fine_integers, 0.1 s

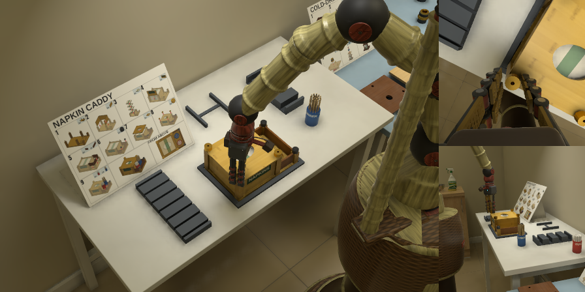R 326 402 124, 1 1 -100, 75 -66 0, 32. Base. Camera -621 863 1447, 61 -25 -75, -38 -92 0
32580,40244,12352,-28618,-12906,-168,3198,0,0,0

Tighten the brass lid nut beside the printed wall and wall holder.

32509,40177,12353,-24797,-19216,-133,3200,2,0,2
